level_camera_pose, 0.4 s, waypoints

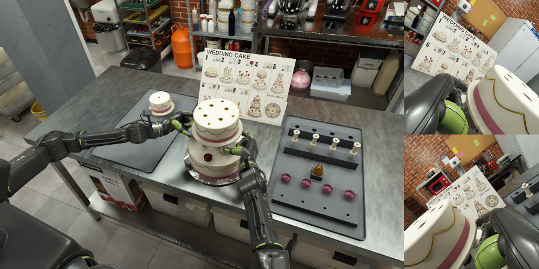R 61 651 622, -60 26 76, 77 -5 63, 54, tips 13 0 125, 13 95 125, 6 44 71, -10 41 64, -21 39 57. L -62 651 703, 94 27 -22, -24 5 -97, 54, tips 13 0 125, 13 -94 125, 6 -44 72, -10 -41 64, -21 -39 58. Base. Camera 826, -5 70 71, 100 7 0
R515663405440526576577495563054t500500500i500500500m500500500r500500500l500500500 L484663426594527478476505403054t500500500i500500500m500500500r500500500l500500500 B500500500

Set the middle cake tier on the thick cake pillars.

R515664405440526576577494563055t502501500i502499500l500500501 L485664425594527478475505403054t502500500i502500500r500500501
